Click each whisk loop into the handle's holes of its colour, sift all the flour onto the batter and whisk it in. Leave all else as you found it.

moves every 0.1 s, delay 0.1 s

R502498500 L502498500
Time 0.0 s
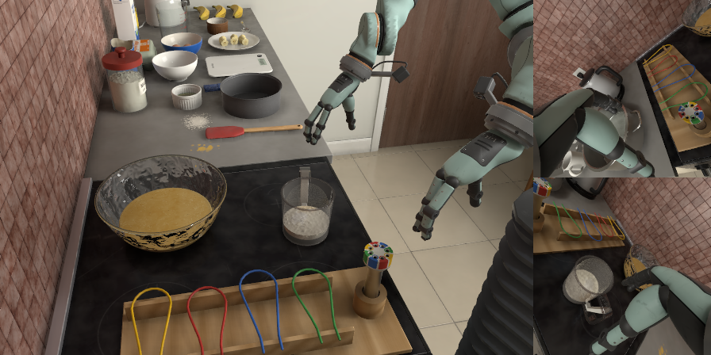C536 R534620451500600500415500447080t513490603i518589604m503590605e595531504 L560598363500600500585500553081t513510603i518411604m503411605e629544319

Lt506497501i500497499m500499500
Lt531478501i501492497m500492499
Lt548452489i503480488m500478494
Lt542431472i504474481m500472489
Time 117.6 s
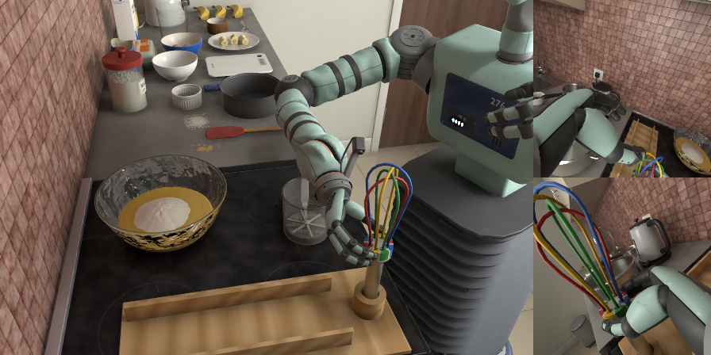C536 R543626378574527438436501424035t512514605i518561605m503563606e517621496 L565559360434554552559495580053t513493604i518428605m503428605e644599348

R495465505496503513500
R484465509496505522500
R470465514498506532500
R458467518500504538500
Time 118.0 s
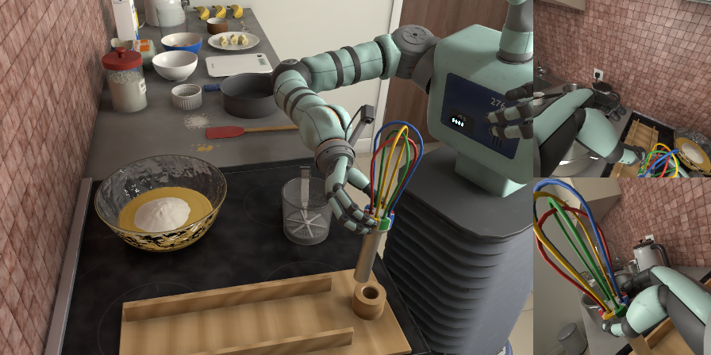C536 R539611379565538434434485427035t512514605i518561606m503563606e515611497 L565559360434554552559495580053t513493604i518428605m503428605e644599348

R452473520503502540500
R449478521505501541500
R449482521506500541500
R450486520507499541500
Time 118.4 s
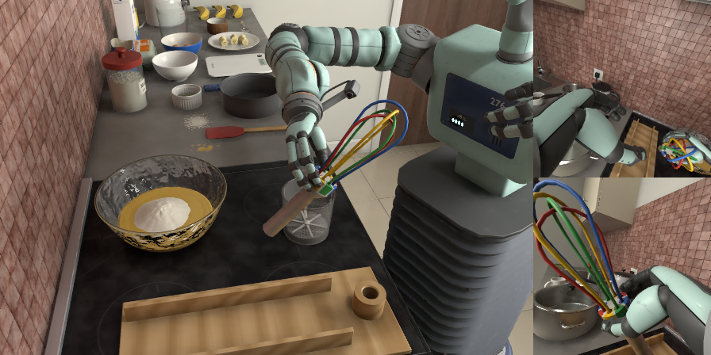C536 R518601387529569434450452428035t512514605i518561606m503563606e513593506 L565559360434554552559496580053t513493604i518428605m503428605e644599348

R450489520508498541500
R450491520509497540500
R450493520511497540500
R450495520512498540500
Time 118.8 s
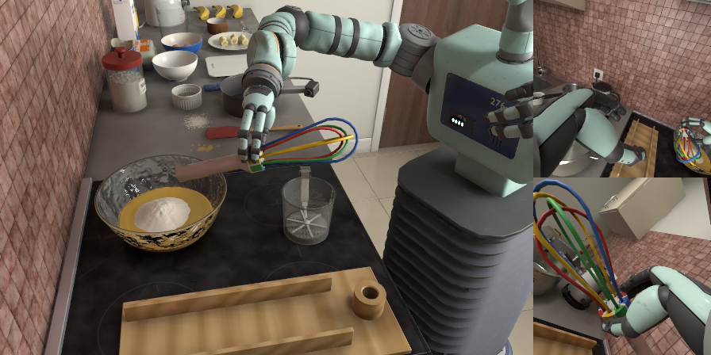C536 R494597395484581443487441420035t513514605i518561606m503563606e514587511 L565559360434554552559496580053t513493604i518428605m503428605e644599348

R451497520512498540500
R452498520513499540500
R451500519515502539500e500501497
R451503519516504538500e500499494
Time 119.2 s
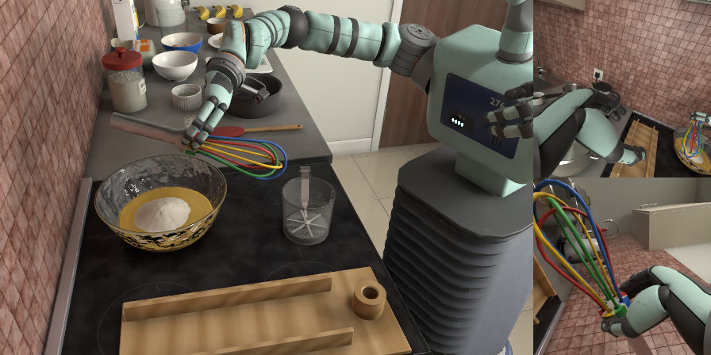C536 R470596404440567456520460411035t513514605i518561606m503563606e513588512 L565559360434554552559496580053t513493604i518428605m503428605e644599348

R452505518518506537500
R455507517520509536500
R460511515522511533500
R469512511521511526500
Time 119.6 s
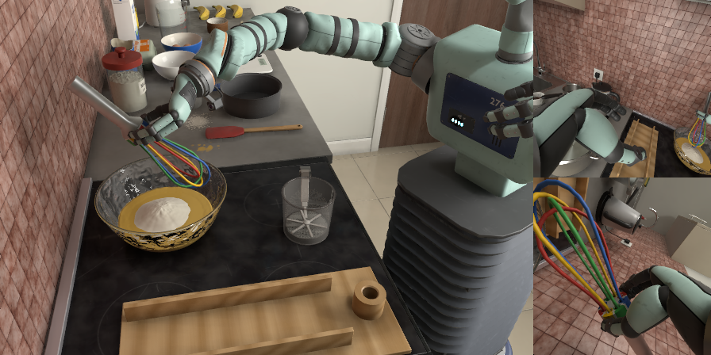C536 R447597412408533477524499403035t513514605i518561606m503563606e514588510 L565559361434554552559496580053t513493604i518428605m503428605e644599348

R483512506518509518500
R494509503513506511500
hold
R502500501
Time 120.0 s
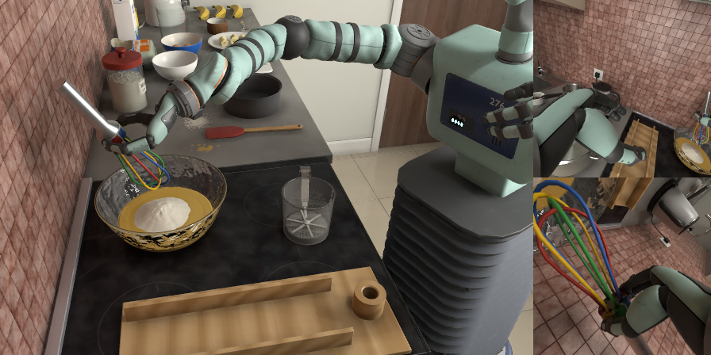C536 R437602416401509495507530405035t513514605i518561606m503563606e514591504 L565559360434555552559495580053t513493604i518428605m503428605e644599348

hold
hold
hold
R504503511
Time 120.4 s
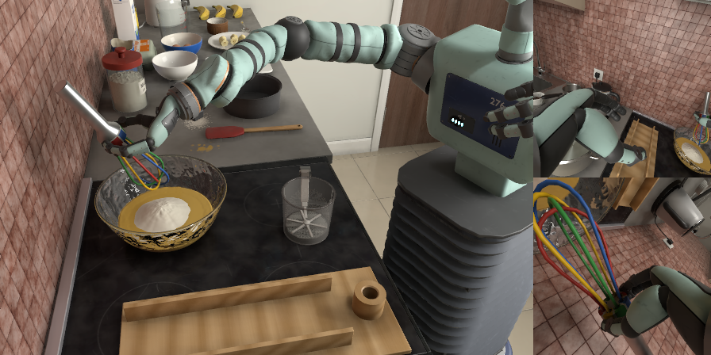C536 R437602416400508496507531405035t513514605i518561606m503563606e514591504 L565559361434554552559496580053t513493604i518428605m503428605e644599348

R507509521
R504516521500500500500
R497522516
R488527511
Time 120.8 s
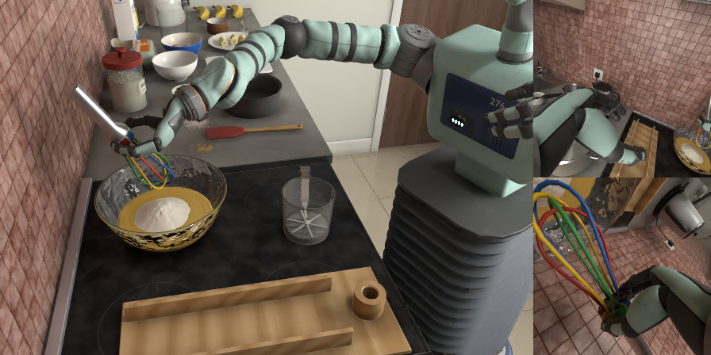C536 R439607422400508496507531405035t513514605i518561606m503563606e512593511 L565559361434554552559496580053t513493604i518428605m503428605e644599348

R481529504
R477528489
R480525475
R499518464
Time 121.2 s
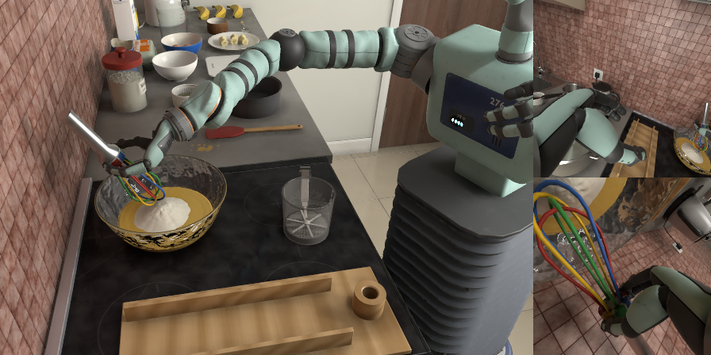C536 R431620422400508496507531405035t513514605i518561606m503563606e512601507 L565559361434555552559496580053t513493604i518428605m503428605e644599348

R520511460
R539504474
R549499497e492502522
R542496524
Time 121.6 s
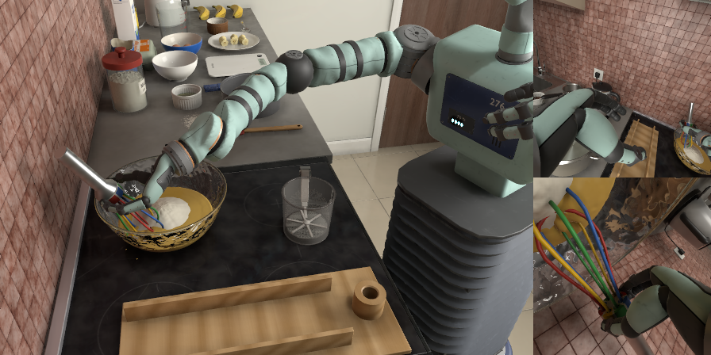C536 R436626408400508496507531405035t513514605i518561606m503563606e516606494 L565560360434554552559495580053t513493604i518428605m503428605e644599348

R528497542
R504498548
R480499544
R462500527
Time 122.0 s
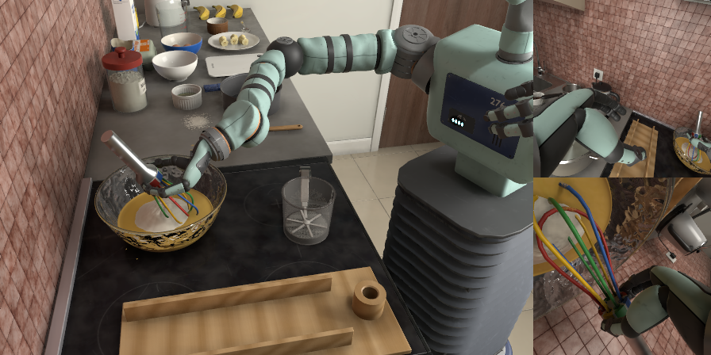C536 R448625422400508495507530405035t513514605i518561606m503563606e511606515 L565559361434554552559496580053t513493604i518428605m503428605e644599348

R453499505
R460499480
R475498462
R500496455
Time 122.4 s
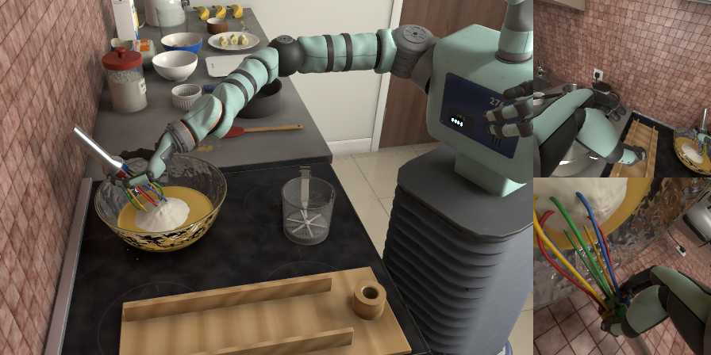C536 R430627425400508495507531405035t513514605i518561606m503563606e512605509 L565559361434555552559496580053t513493604i518428605m503428605e644599348

R524495457
R542497475e501501494
R549497498
R542497523t500525493m501490496
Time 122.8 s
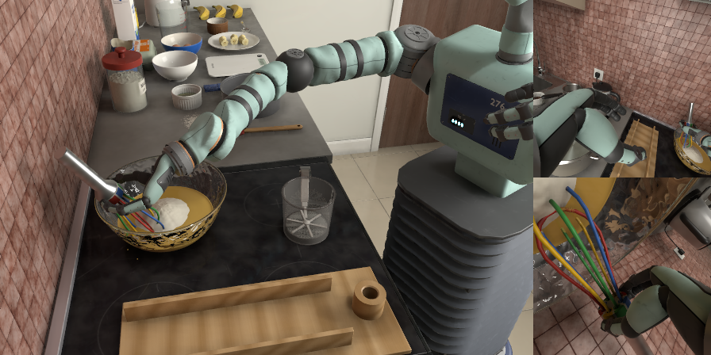C536 R437626408400508496507531405035t513514605i518561606m503563606e516605494 L565560360434554552559495580053t513493604i518428605m503428605e644599348

R528497541
R504498548
R480499545
R462500527
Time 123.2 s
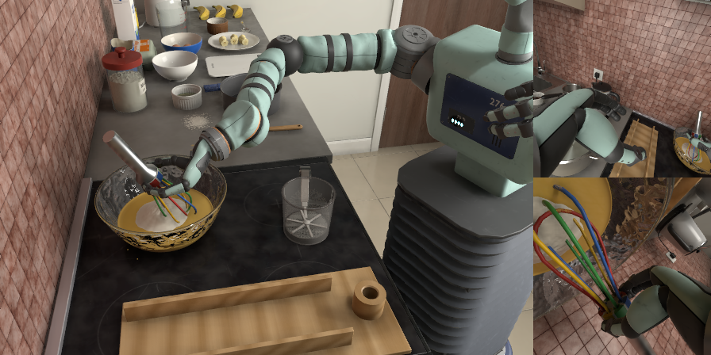C536 R448625422400508495507530405035t513514605i518560606m504563605e511604515 L565559361434554552559496580053t513493604i518428605m503428605e644599348

R453500505
R460499480
R475498462t502526493i498484495m500490497
R500496454
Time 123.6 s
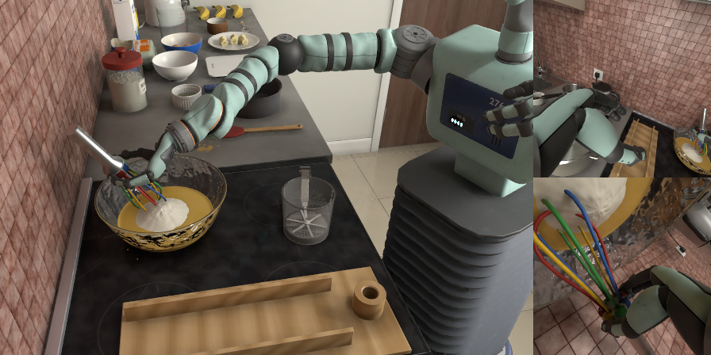C536 R430627425400508495507531405035t512514604i519560606m504563605e512604509 L565559361434555552559496580053t513493604i518428605m503428605e644599348

R524495457
R542497475500501500500e503500495
R549498498
R542497523
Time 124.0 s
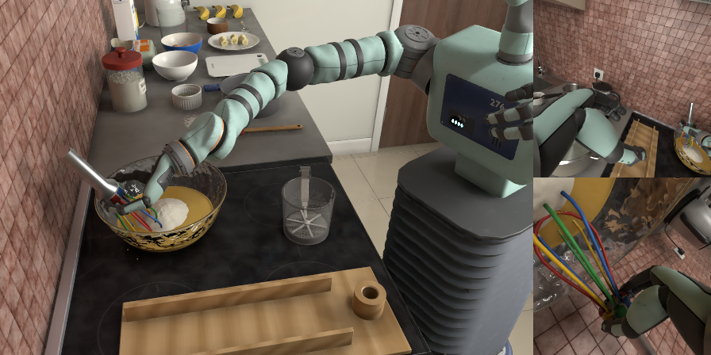C536 R437626408400508496506531405035t512514604i517560605m504563605e516604494 L565560360434554552559495580053t513493604i518428605m503428605e644599348

R528498541
R503499548
R480499545
R462500527
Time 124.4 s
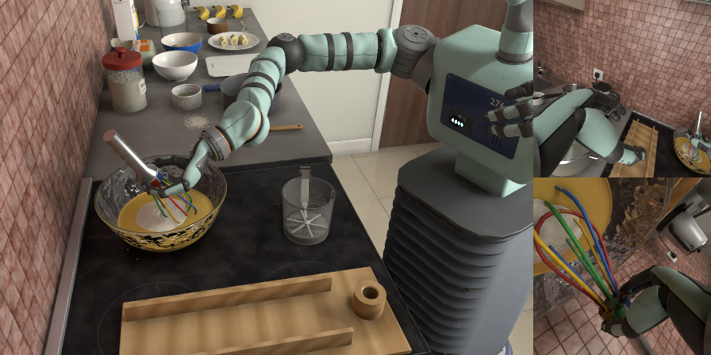C536 R448626422400508496506531405035t512514604i517560605m504563605e511603514 L565559361434554552559496580053t513493604i518428605m503428605e644599348

R453500506
R460500480
R475499461
R500496454
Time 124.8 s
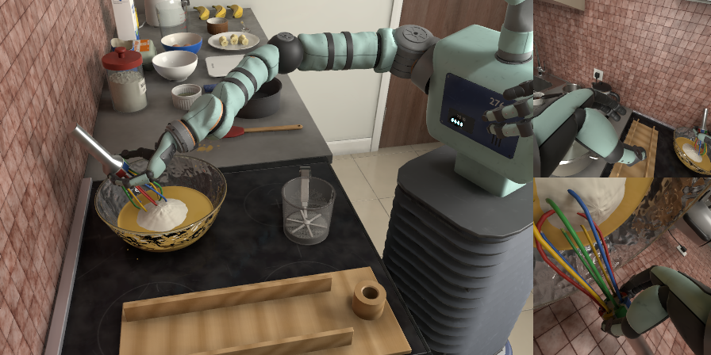C536 R430627425400509496506531405035t512514604i517560605m504563605e512603508 L565559361434555552559496580053t513493604i518428605m503428605e644599348

R524494457e514500459
R542497475
R550497498
R542497524
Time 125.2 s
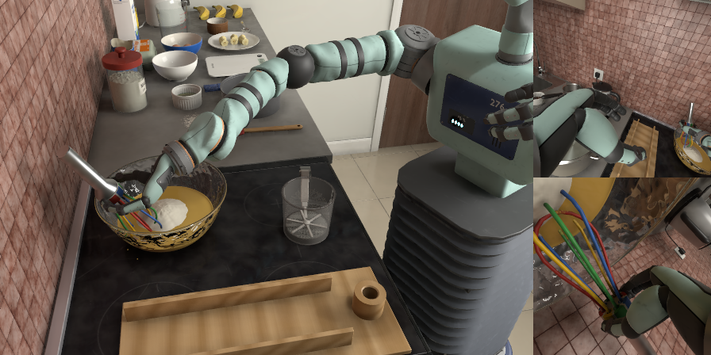C536 R437626408400508496506531405035t512514604i517560605m504563605e516603494 L565560360434554552559495580053t513493604i518428605m503428605e644599348

R527498541
R503498547
R481499544
R463500527e500496509
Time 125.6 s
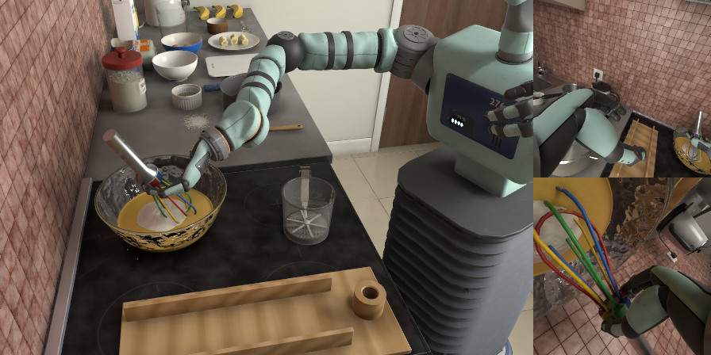C536 R448625422400508496506531405035t513514604i517560605m504563605e511602514 L565559361434554552559496580053t513493604i518428605m503428605e644599348

R453500506e502497479
R460499480
R474499462
R500496454
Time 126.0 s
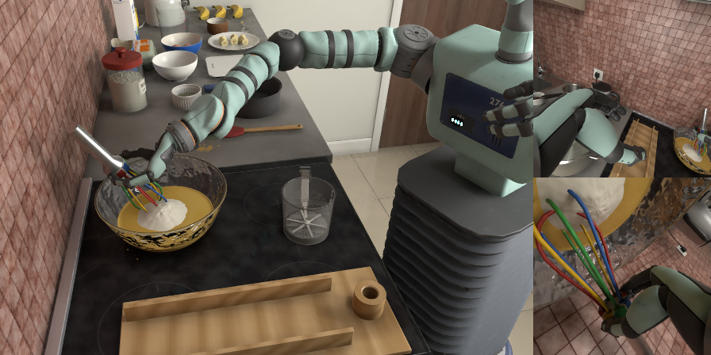C536 R430627425400509496506531405035t513514604i517560605m504563605e512601508 L565559361434555552559496580053t513493604i518428605m503428605e644599348

R522494456
R533496472
R533497489
R520498499
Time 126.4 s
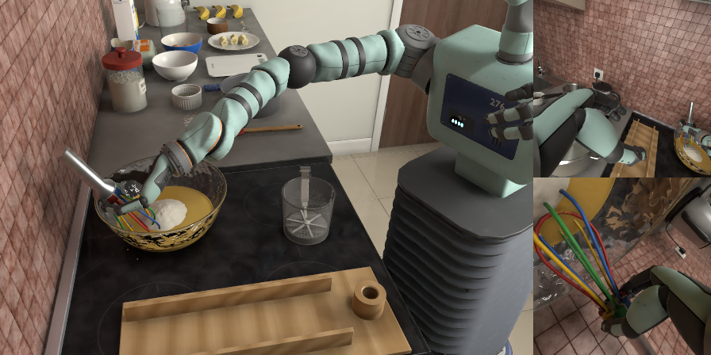C536 R435626407400508496506531405035t513514604i517560605m504563605e517602492 L565560360434554552559495580053t513493604i518428605m503428605e644599348

hold
hold
R501499501
R504498502
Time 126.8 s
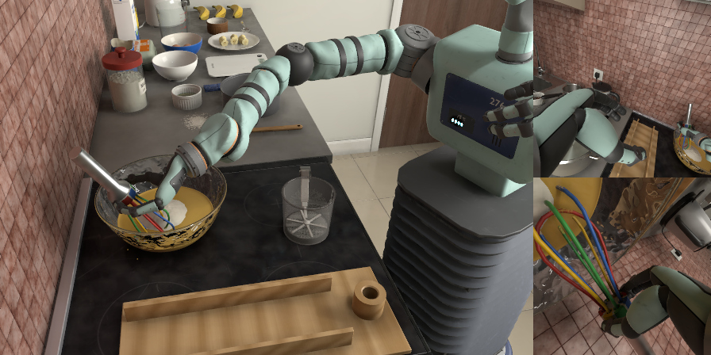C536 R440626406400508496506531405035t513514604i517560605m504563605e516602494 L565559361434555552559496580053t513493604i518428605m503428605e644599348

R515498507
R525498513
R527497526e491496534
R522498539e491494543
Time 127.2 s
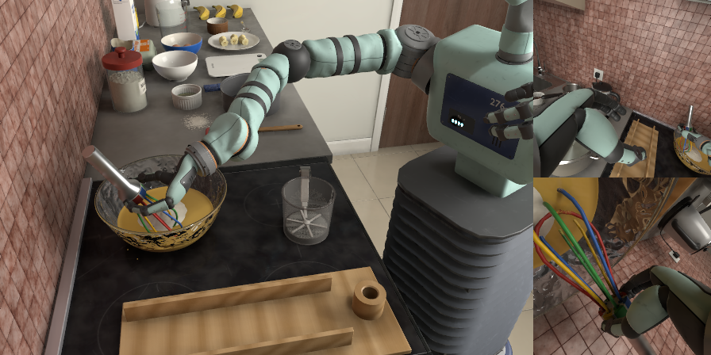C536 R445626408400508496506531405035t513514604i517560605m504563605e514602499 L565559360434554552559495580053t513493604i518428605m503428605e644599348

R506499545
R487498543
R470499531500500500500
R460499514
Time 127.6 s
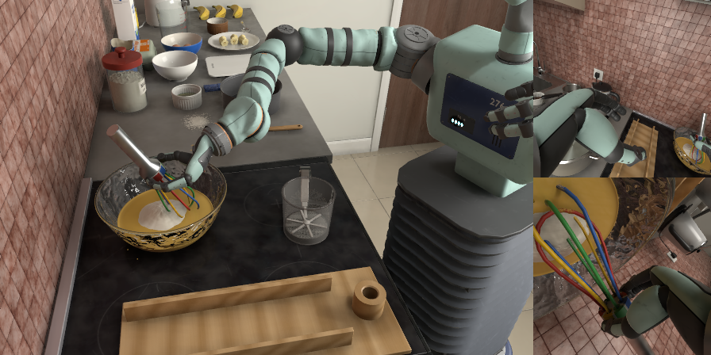C536 R448626426400508496506531405035t513514604i517560605m504563605e511600518 L565559361434554552559496580053t513493604i518428605m503428605e644599348

R460499492
R467498474
R486497462
R506496458
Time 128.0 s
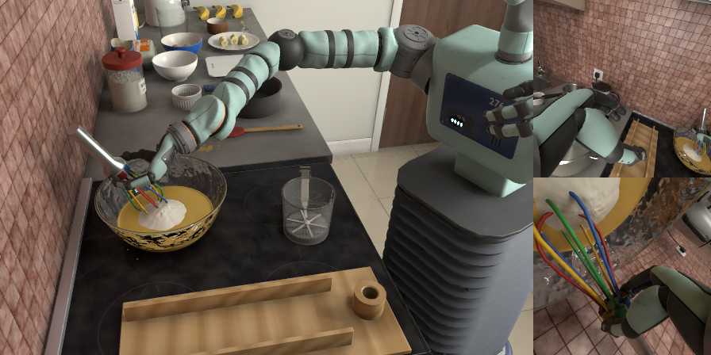C536 R431626424400509496506531405035t513514604i517560605m504563605e512601508 L565559361434555552559496580053t513493604i518428605m503428605e644599348

R526496465
R540497479e502498494
R544498500
R540498520t501526493i501484496m500491498
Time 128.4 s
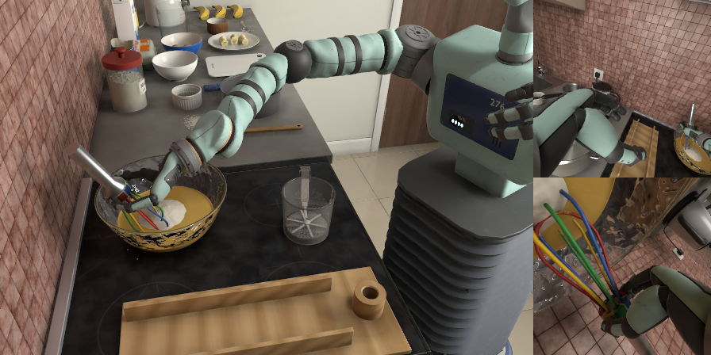C536 R439626409400508496506531405035t513514604i517560605m504563605e515601497 L565559360434554552559495580053t513493604i518428605m503428605e644599348

R525499536
R507498544
R487499541
R470499532
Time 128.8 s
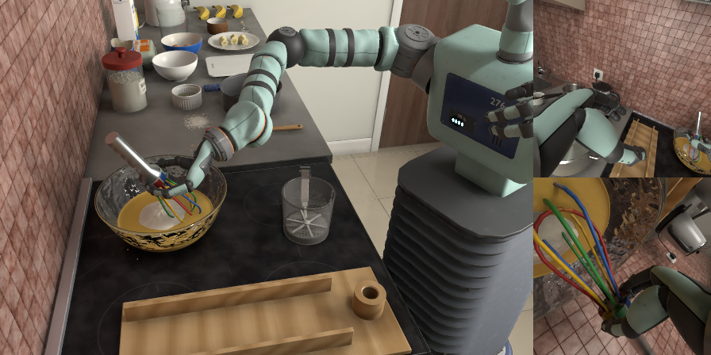C536 R450626421400508496506531405035t512514604i519560605m504563605e512599514 L565559361434554552559496580053t513493604i518428605m503428605e644599348

R460499513
R459498493
R469499474
R484498461
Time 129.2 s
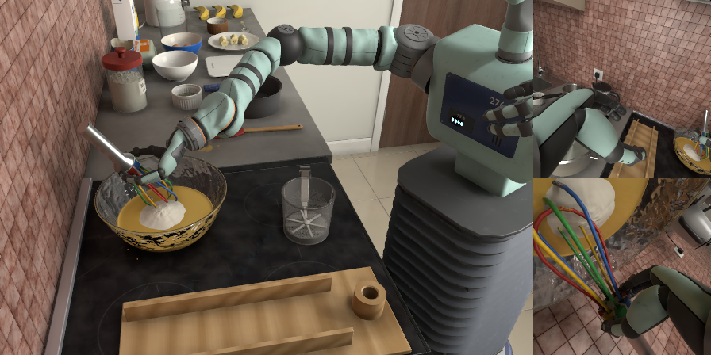C536 R434626427400508496506531405035t512514604i519560605m504563605e512600513 L565559361434555552559496580053t513493604i518428605m503428605e644599348

R507496458
R526496464e510500470
R539497481
R545497499
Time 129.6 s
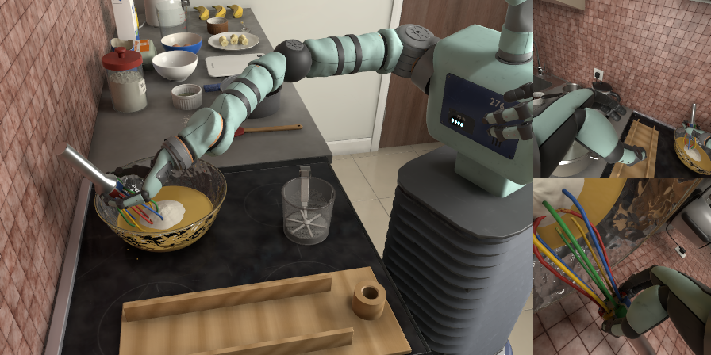C536 R434626411400508496506531405035t512514604i519560605m504563605e515601495 L565560360434554552559495580053t513493604i518428605m503428605e644599348

R539498520
R527498536
R507499543
R487499542t503526493e497496533
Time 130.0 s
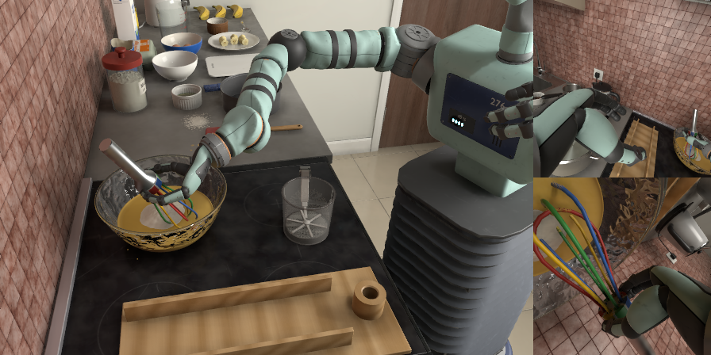C536 R450626417400508496506531405035t512514604i519560605m504563605e512599509 L565559360434554552559496580053t513493604i518428605m503428605e644599348

R469499531e499496515
R459499515
R460499493
R468498474
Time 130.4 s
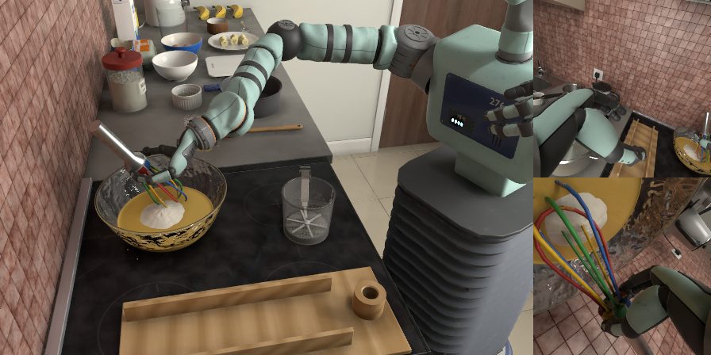C536 R439626429400508496506531405035t513514604i519560605m504563605e511598517 L565559361434555552559496580053t513493604i518428605m503428605e644599348

R486497461
R506496457
R526497465
R540498479
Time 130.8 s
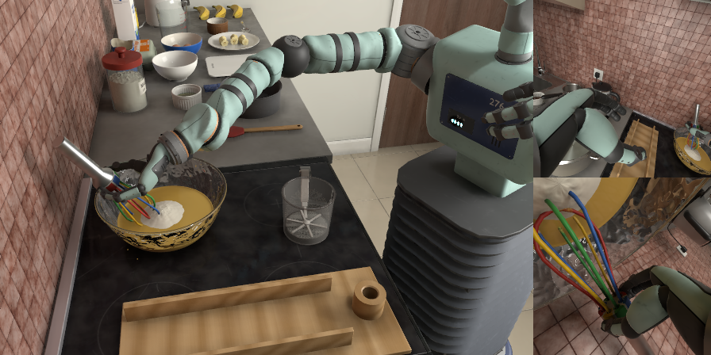C536 R431626414400508496506531405035t513514604i519560605m504563605e515600497 L565560360434555552559495580053t513493604i518428605m503428605e644599348

R544498500e495496518
R540498520e492493534
R525498536
R508499544
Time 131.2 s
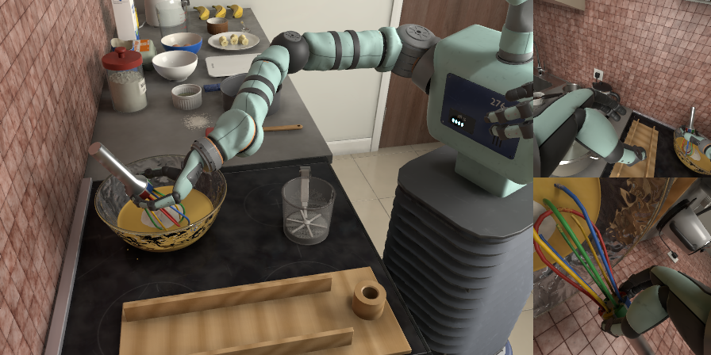C536 R448625412400508496506531405035t513514604i519560605m504563605e513598504 L565559360434554552559496580053t513493604i518428605m503428605e644599348

R487499541
R470499532
R460500514
R458499494
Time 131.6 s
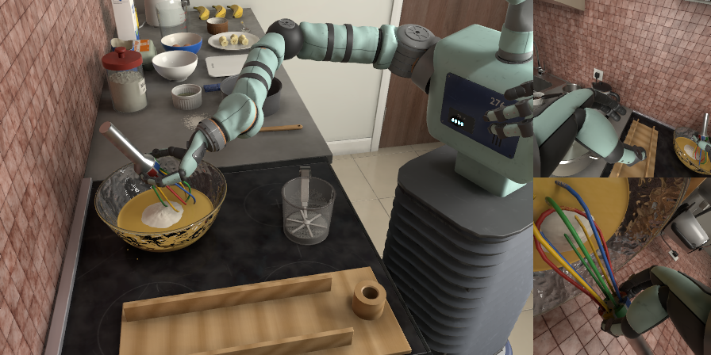C536 R444626428400508496506531405035t513514604i519560605m504563605e511597518 L565559361434554552559496580053t513493604i518428605m503428605e644599348

R469499474
R485498461
R506496458
R526496464e510500469
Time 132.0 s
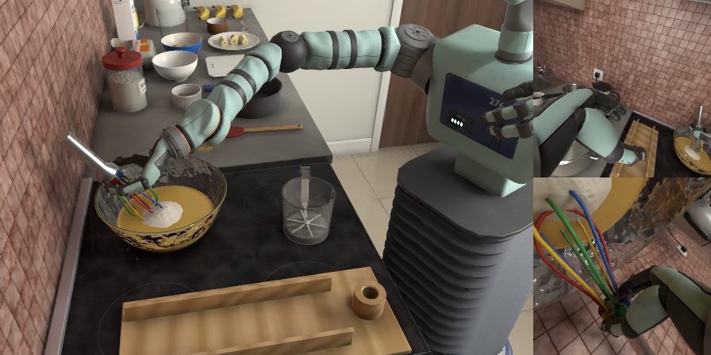C536 R430626419400509496506531405035t513514604i519560605m504563605e514599501 L565559361434555552559495580053t513493604i518428605m503428605e644599348

R539497481
R545498499
R539498520
R527498536
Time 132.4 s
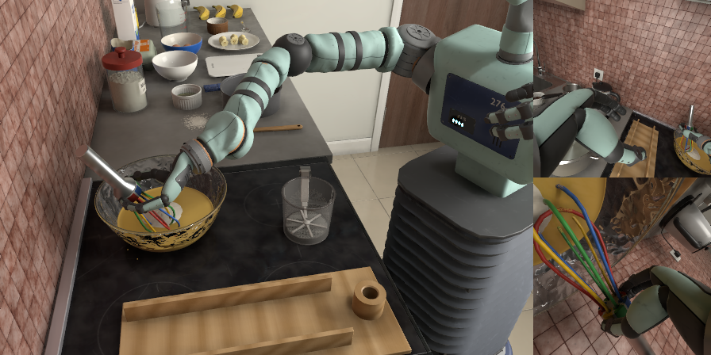C536 R444626409400508496506531405035t513514604i519560605m504563605e514598499 L565559360434554552559495580053t513493604i518428605m503428605e644599348

R506499543
R488498543
R478499532e499496520
R477499518
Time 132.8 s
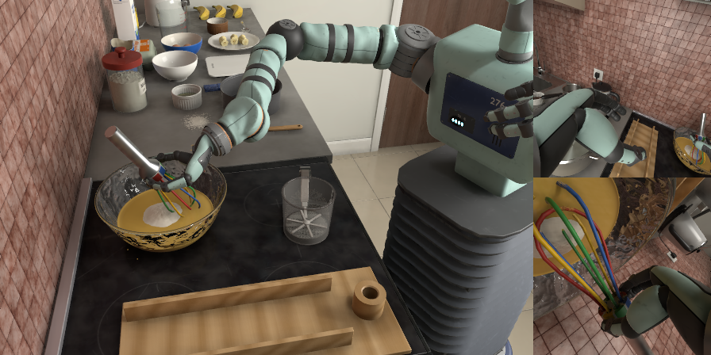C536 R448626426400508496506531405035t513514604i519561605m504563605e512596517 L565559361434554552559496580053t513493604i518428605m503428605e644599348

R486498508
R496498503
hold
hold
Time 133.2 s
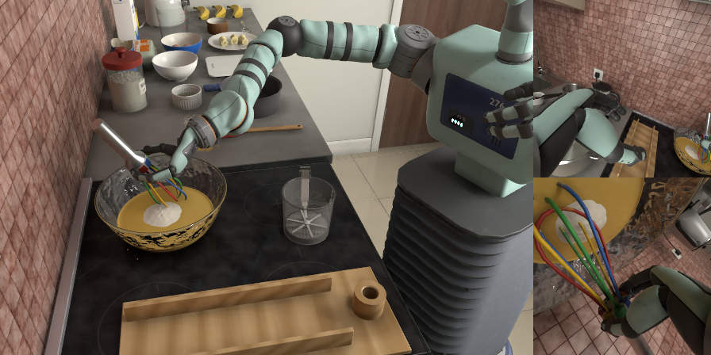C536 R441626430400508496506531405035t513514604i519560605m504563605e512595519 L565559360434554552559495580053t513493604i518428605m503428605e644599348

hold
hold
R488499499
R476499494
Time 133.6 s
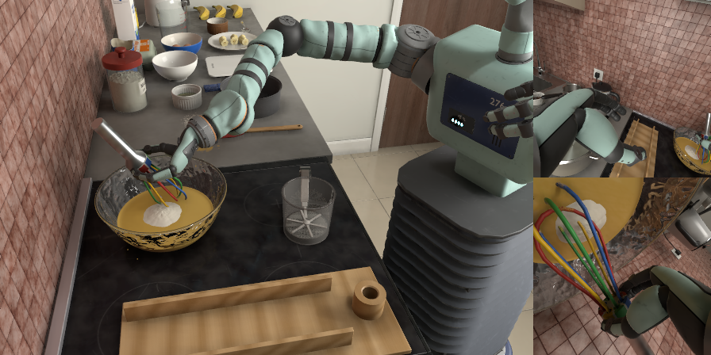C536 R441626430400508496506531405035t513514604i519560605m504563605e512595519 L565559361434554552559496580053t513493604i518428605m503428605e644599348

R472500481t503526493i498483495
R475500468
R491497460
R511495458
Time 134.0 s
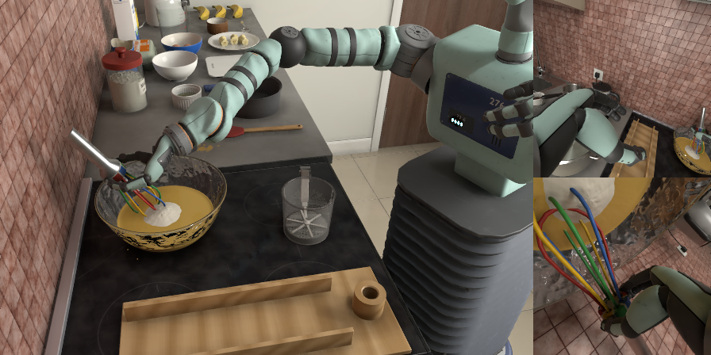C536 R429627422400509496506531405035t514514605i518561605m504563605e513598504 L565559361434555552559496580053t513493604i518428605m503428605e644599348

R530497468
R542498484e499497502
R543498506e493492524
R537497525
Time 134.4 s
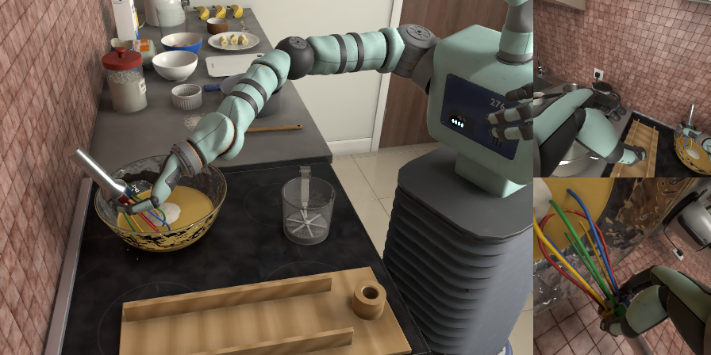C536 R440626408400508496506531405035t514514605i517561605m503563605e516598495 L565559360434554552559495580053t513493604i518428605m503428605e644599348

R521498539
R502498545t500526493
R482499539
R466499528
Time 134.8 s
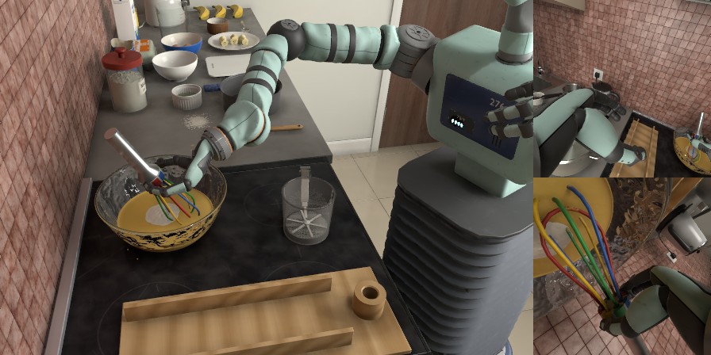C536 R449626422400508496506531405035t515514605i517561605m503562605e512595514 L565559361434554552559496580053t513493604i518428605m503428605e644599348

R459499508
R460500489
R473499470
R490497459t499526493
